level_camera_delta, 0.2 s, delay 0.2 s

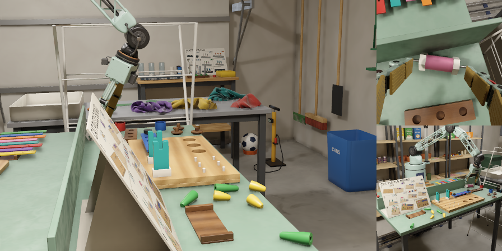R -338 309 1701, -44 90 7, 17 0 99, 117. Base. Camera 396, 0 20 98, 100 2 0

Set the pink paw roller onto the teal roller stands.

R483536502500500499500 B500500500
